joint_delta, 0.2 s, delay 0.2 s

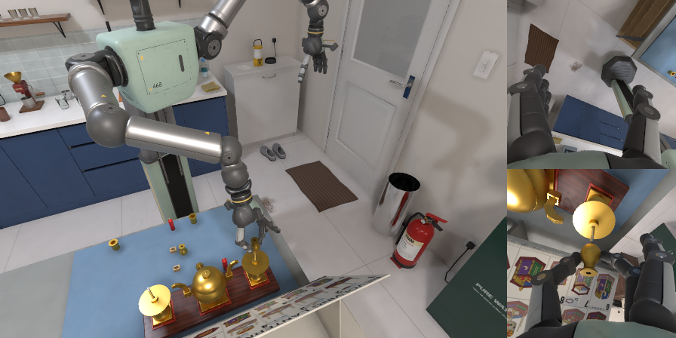R joints 87 21 -107 72 -63 -18 48, 699 -157 227, 37 -10 -92, -3 99 -12, 26, tips 0 -23 144, 23 78 145, 0 20 146, -23 86 142. L joints -12 137 5 104 -66 41 -149, 456 473 517, 0 0 -100, 0 -100 0, 126, tips 0 76 145, 23 -74 147, 0 -74 147, -23 -74 147. Torso joints 916. Base. Camera 1035 -498 906, -54 56 -63, 74 68 -3

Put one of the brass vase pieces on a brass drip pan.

R493499498496507497497485t500515494i500500500m500478492r500503498 B500500500
